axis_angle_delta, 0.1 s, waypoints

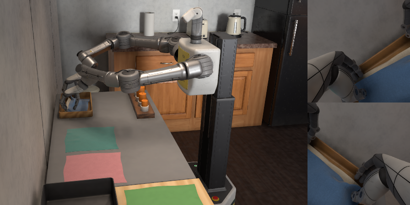R 776 -239 46, 10 0 -99, 99 0 10, 31, tips 15 27 134, 25 74 135, 6 74 135, -11 75 132. L 782 -47 44, 10 0 -99, -99 0 -10, 30, tips 15 -27 134, 25 -74 135, 6 -74 135, -11 -75 131. Base. Camera 729 1896 853, -21 -90 -38, -98 21 3

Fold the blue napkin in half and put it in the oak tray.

right position: 0.4 0.1 0.0; rotation: 0.49 0.83 0.24 0.7; gripper: 3.0; thumb: 0.0 0.0 0.0; index: 0.0 -0.1 0.0; middle: 0.0 0.0 0.0; ring: 0.0 0.0 0.0
left position: 0.2 0.0 0.1; rotation: 1.00 0.00 0.06 0.6; gripper: 3.0; thumb: 0.0 0.0 0.0; index: 0.1 -0.1 0.0; middle: 0.0 0.0 0.0; ring: 0.0 0.0 0.0
base: 0.0 0.0 0.0
